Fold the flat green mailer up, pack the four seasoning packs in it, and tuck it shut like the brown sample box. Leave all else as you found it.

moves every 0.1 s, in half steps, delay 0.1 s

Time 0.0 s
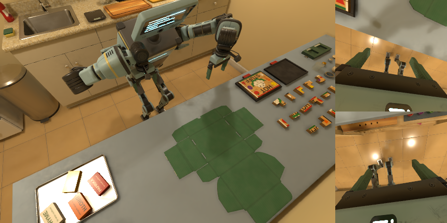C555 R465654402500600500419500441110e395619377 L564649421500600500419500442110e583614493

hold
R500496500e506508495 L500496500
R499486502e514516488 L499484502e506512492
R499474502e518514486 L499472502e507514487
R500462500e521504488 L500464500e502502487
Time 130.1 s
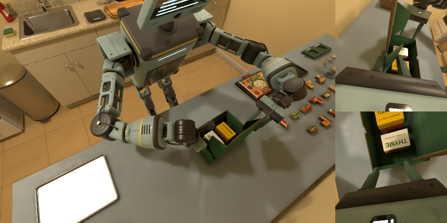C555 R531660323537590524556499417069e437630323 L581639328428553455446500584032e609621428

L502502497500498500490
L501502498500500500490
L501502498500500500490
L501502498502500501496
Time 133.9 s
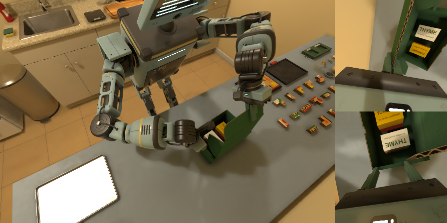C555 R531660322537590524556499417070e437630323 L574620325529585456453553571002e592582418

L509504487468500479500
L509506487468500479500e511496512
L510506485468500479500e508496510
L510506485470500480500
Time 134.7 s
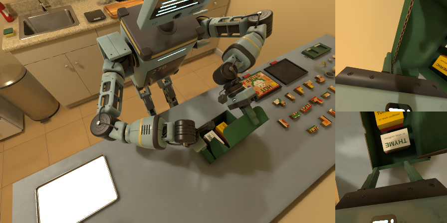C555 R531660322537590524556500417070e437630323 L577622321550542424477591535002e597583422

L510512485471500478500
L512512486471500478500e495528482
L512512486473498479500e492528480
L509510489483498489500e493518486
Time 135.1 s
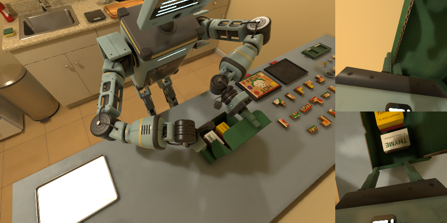C555 R531660322537590524555500417070e437630323 L578623318554515417492599512002e597589419

Le498504496
hold
L504506498
L503506499504498501533
L495502511514498507500
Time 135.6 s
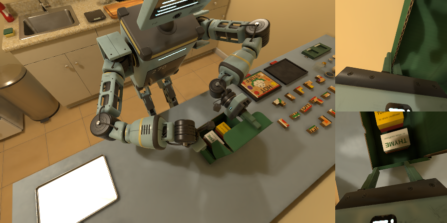C555 R531660322537590524555500417070e437630323 L578623318554509416495600507002e596591417

L486500522526500515540
L485504519529502522538
L491516511528504526537
L494522506527506528500
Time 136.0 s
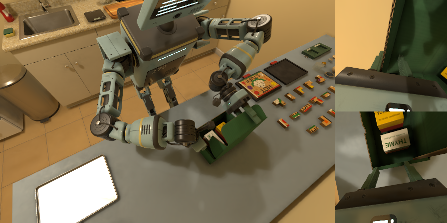C555 R531660323537590524555499417070e437630323 L576624322552527419485596522046e598587420

L496524502525506527517
L497524501525506527500e508494513
L496522502524506528509
L496518502525506527500
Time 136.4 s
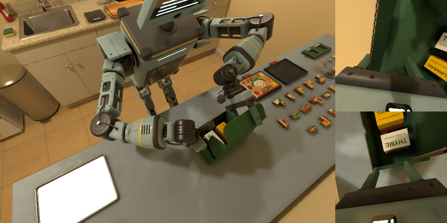C555 R531660323537590524555500417070e437630323 L575628323540552425468585542078e600586423

L496518502527506525506
L495514504528506523500
L494512508528504523504
L493508510529504524500
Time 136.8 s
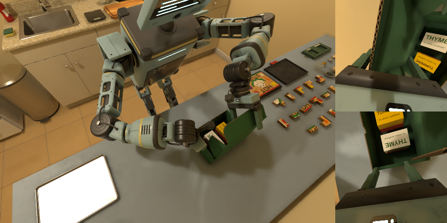C555 R531660323537590524555500417070e437630323 L573631324525572435455568558093e601587424

L493508510530504523503
L492508512530504523500
L488508518529504522500e488500485
L470508530530502516500
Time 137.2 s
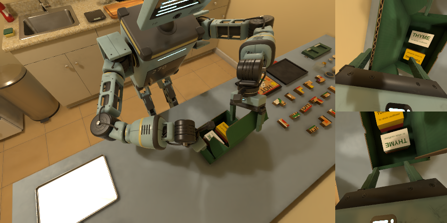C555 R531660323537590524555500417070e437630323 L572632327510587452448545572101e600588422

L453510541529500510500
L435514543530502506500
R499528502499498504500 L423518540532502502500
L428514536533500501500
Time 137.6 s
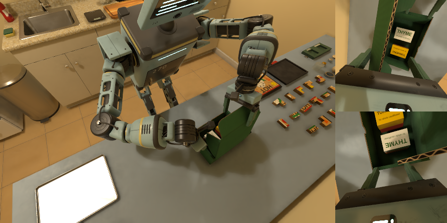C555 R531660323537590524555500417070e437630323 L563632336503596472445525580100e596586419

L432518537535500502500e454496464
L438528538534500506500e463506468
L447536539531500511500e480518477
L466542533525502512500
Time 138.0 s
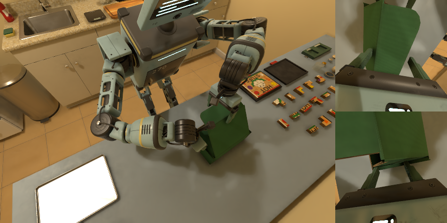C555 R531660323537590524555500417070e437630323 L548636344501600496445504583100e587586412

L483544522516502508488
L500528500
L511514483497500498466
L512506482485500490500
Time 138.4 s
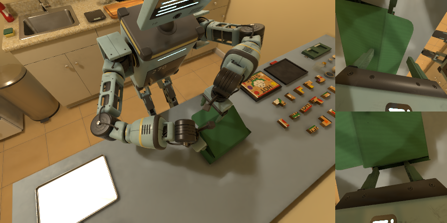C555 R531660323536590524555500417070e437630323 L543643349495600508446491583088e587591410

L510506485475500483500
L509506487470500480500
L512510486470500480500e507476514
L515518481470500480500e507480514
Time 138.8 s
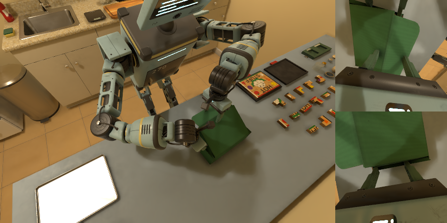C555 R531660323536590524556499417070e437630323 L545644346506599492446510583065e588588412

L518524476470500480500
L520528470478500486500
L521530468488500492500
L514522478495500497500
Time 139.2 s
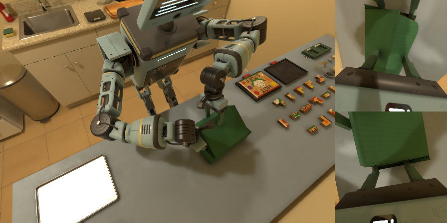C555 R530660323536590524556499417071e437630323 L548649341519594472449534579066e589586413

hold
hold
hold
L507514493
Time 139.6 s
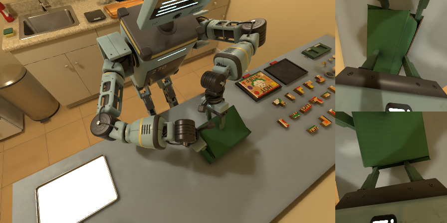C555 R530660323536590524556499417071e437630323 L550651339521593469449537578066e589587413

L511522491502500501500
L508526496505500503500
L502524504508500503500
L492518516
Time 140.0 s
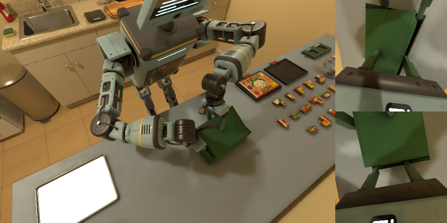C555 R530660323536590524556499417071e437630323 L550654339519594470449535578066e590589412

L486508524502500501507e503488507
L483502529500500500500e503488507
L480504530500500500509e502494504
L481514525
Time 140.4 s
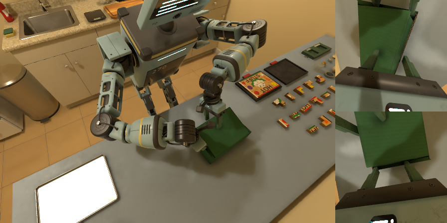C555 R530660323536590524556499417070e437630323 L548655343519594471449535579066e590588413

L486522522
L489530517
L493534510
L496536507
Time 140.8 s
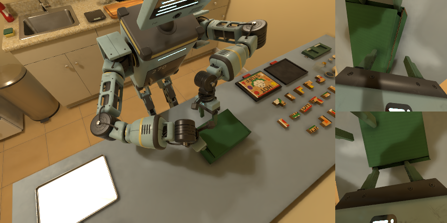C555 R530660323536590524556499417070e437630323 L544659348519594471449535579075e591589413

L497534505
L499522502
hold
hold
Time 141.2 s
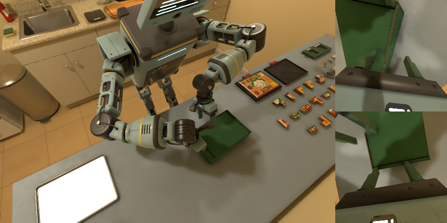C555 R530660323536590524556499417070e437630323 L543664350519593470449536578075e591592412

R491498496 L500478500e498480506
R478468490499500504500 L504444501
R458438487497500505500 L519420508503500502500
R441428487494500508511 L536420522505500503504
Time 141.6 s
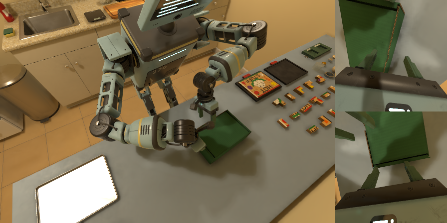C555 R528658321535591524556500417070e436628323 L544659350519594471449535579075e591588413

R433432484493500510500 L556438535507500504500
R433436482493500510515e464454500 L571456541508500506510e550482565
R433434482495500511500 L578464545508500506500e549486567
R435436485495500511511 L577464547508500503507e546492567
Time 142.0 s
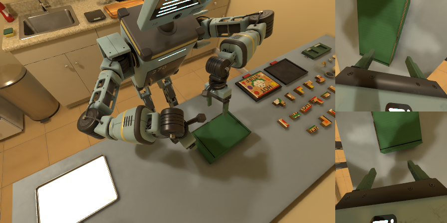C555 R514643318529594519556500417092e428619322 L555645356516596475448529580085e600583425

R441444487493500510500 L579464548508498503500e544496571
R453454488494500508507e478468504 L578464545508498506506e538500569
R472474491e486478503 L578464545508500506500e535504567
L576464544507500504512e528502562
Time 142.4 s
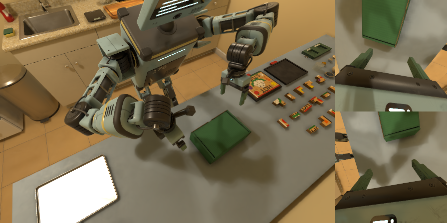C555 R502630315522596515556500417110e422611323 L572637367513597481447523581098e610582441

R500502500 L569470541507500504500e523502556
L557476533506500502500
L533486519504500501500
L508496506
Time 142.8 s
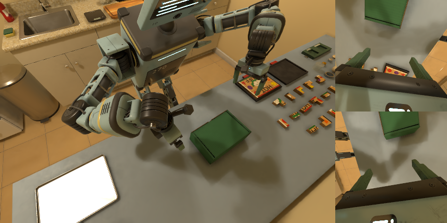C555 R500629315521597515556500417110e421610323 L588630375510598485446518582110e615582453

hold
hold
hold
hold
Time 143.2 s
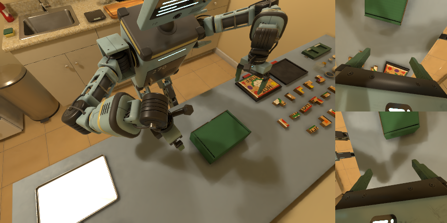C555 R500629314521597515556500417110e421610323 L589629376510599486446517583110e615582454

hold
L500500500
hold
hold
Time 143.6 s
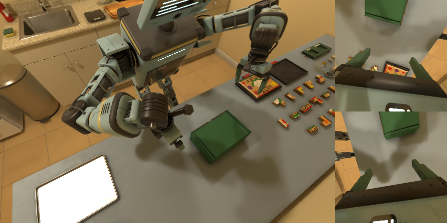C555 R500629315521597515556500417110e421610323 L589629376510599486446517583110e615582454

hold
hold
hold
hold
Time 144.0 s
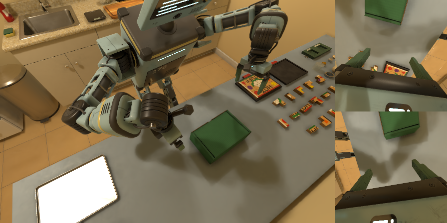C555 R500629315521597515556500417110e421610323 L589629376510599486446517583110e615582454

done
